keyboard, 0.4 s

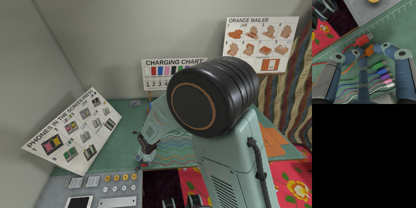R -58 678 225, -11 99 0, -55 -6 83, 17, tips 0 -9 147, 25 14 146, -11 5 148. Base. Camera 695, 0 71 71, 100 0 0

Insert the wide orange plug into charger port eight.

> a2 r3 x5 index -3 -2 -1
